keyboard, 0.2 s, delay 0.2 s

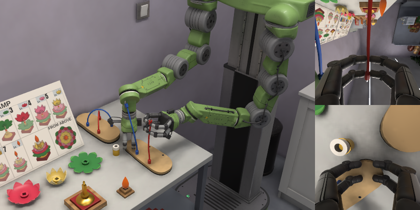R -91 1118 1481, 0 100 -1, -6 1 100, 22, tips 19 -19 131, 18 19 131, -18 18 130, -18 -19 130. L -11 937 1349, -74 -11 -67, 67 -2 -74, 2, tips 19 10 131, 18 -8 131, -18 -12 129, -18 12 130. Base. Camera 1133, 2 52 85, 100 -3 0

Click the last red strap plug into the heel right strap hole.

R> z5 middle 0 1 0 ring 0 -1 1 L> a1 w5 k3 l1 x2 thumb 0 -5 -4 index 0 7 -7 middle 0 8 -6 ring 0 -8 -6
